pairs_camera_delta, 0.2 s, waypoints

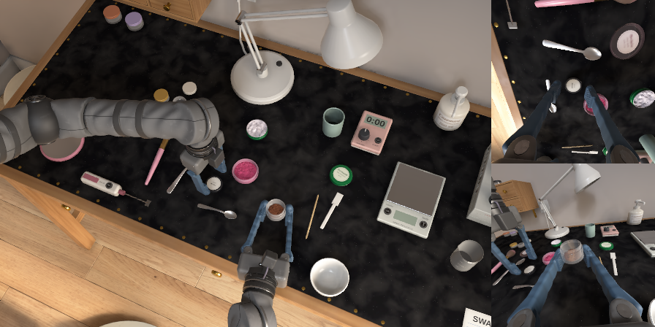R 66 102 1119, 22 -80 56, 98 16 -15, 36. L -81 32 1228, 7 46 89, 56 -76 35, 52. Camera 1140, -7 -46 -89

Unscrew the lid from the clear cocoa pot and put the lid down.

R: position x=+0 y=+0 z=+0 grip=-9 | L: position x=-1 y=-3 z=-16 rotation rx=+0.0 ry=+8.6 rz=+9.6 grip=-7
